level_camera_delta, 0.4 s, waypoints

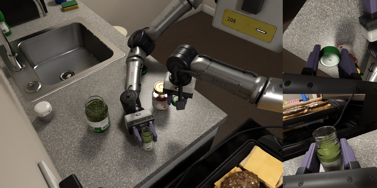R 1 685 423, 34 0 -94, -94 0 -34, 42. L 106 611 527, 0 100 0, -96 0 28, 38. Base. Camera 740, -2 74 68, 100 3 0

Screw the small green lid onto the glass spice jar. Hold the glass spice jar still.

R500500500500500500490 L438460441499418500462 B500500500
